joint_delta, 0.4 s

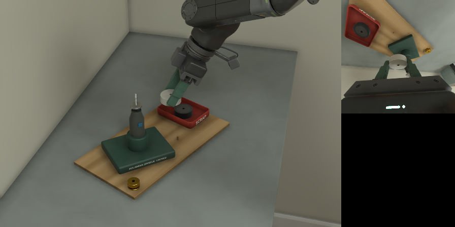R joints 27 40 74 27 48 -60, 613 -258 153, 45 15 -88, -31 95 0, 49. Torso joints 479. Camera 356 798 828, 20 -81 -56, -97 -24 0

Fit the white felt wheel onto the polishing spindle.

R432475438438542648495
